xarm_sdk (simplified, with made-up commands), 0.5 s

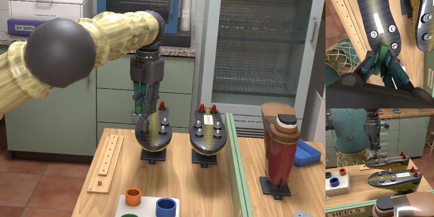R 623 154 227, 0 1 -100, 83 -56 0, 15. Camera 685 -1071 763, -1 92 -40, 100 3 5
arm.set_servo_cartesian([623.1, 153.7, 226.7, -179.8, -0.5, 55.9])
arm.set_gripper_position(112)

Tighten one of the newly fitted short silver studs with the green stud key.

arm.set_servo_cartesian([622.6, 153.8, 227.5, -179.9, -0.6, 6.9])
arm.set_gripper_position(0)
